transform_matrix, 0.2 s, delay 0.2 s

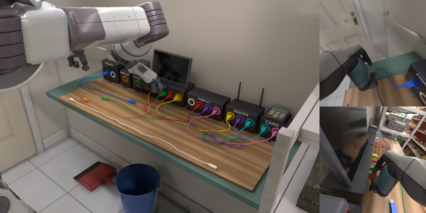R 746 -2 60, 31 -7 -95, -12 -99 4, 4, tips 21 40 133, 27 74 137, 9 55 79. L 626 413 110, 27 5 -96, 12 -99 -2, 15, tips 24 -33 133, 26 -83 135, 9 -54 93. Base. Camera -224 -839 730, 66 55 -51, 64 -77 0
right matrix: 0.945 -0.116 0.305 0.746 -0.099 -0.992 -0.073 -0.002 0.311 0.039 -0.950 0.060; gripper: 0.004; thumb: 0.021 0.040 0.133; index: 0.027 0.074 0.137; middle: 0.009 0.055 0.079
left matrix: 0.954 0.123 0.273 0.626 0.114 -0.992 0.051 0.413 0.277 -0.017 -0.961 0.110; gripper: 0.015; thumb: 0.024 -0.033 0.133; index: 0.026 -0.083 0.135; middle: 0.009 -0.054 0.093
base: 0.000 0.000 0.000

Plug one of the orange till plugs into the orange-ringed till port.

right matrix: 0.947 -0.117 0.301 0.745 -0.102 -0.993 -0.064 -0.002 0.306 0.030 -0.952 0.058; gripper: 0.005; thumb: 0.021 0.039 0.133; index: 0.027 0.075 0.137
left matrix: 0.954 0.123 0.273 0.627 0.114 -0.992 0.051 0.413 0.277 -0.017 -0.961 0.110; index: 0.026 -0.082 0.136
